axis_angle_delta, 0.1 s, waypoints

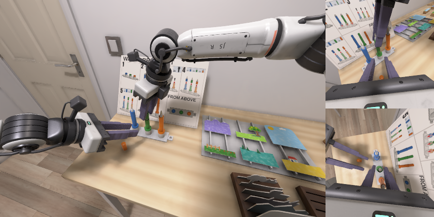R 513 -29 970, 23 23 -95, 69 -72 0, 33. L 475 36 934, 41 -70 -59, -86 -51 -1, 36. Base. Head -12 38. Camera 154 -18 1271, 77 -16 -62, -21 -98 0

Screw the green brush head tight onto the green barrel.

right position: 0.1 0.0 0.0; rotation: -0.33 0.23 0.92 15.8
left position: 1.1 -2.6 -0.4; rotation: -0.12 -0.10 0.99 10.5
base: 0.0 0.0 0.0
head: 0.4 0.0
